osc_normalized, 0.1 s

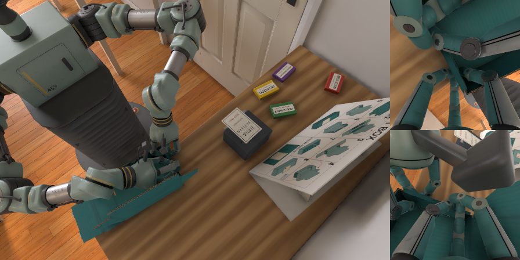R 617 112 72, 22 77 -60, 97 -25 4, 5, tips 0 1 142, 12 -11 142, 13 4 138. L 544 126 30, 23 -26 -94, -12 -96 24, 4, tips 0 17 145, 6 -4 145, -5 -4 145. Base. Camera 854 57 804, -37 23 -90, 65 76 -7

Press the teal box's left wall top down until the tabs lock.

[-0.004, -0.005, -0.017, 0.000, 0.000, 0.000, 1.00, 0.000, 0.000, 0.000, 0.000, 0.000, 0.000, 0.000, 0.000, 0.000, 0.000, 0.000, 0.000, 0.000, 0.000, 0.000, 0.85, 0.000, -0.015, -0.008, -0.019, 0.012, -0.019, 0.016, 0.007, -0.014, 0.000, 0.000, 0.000]
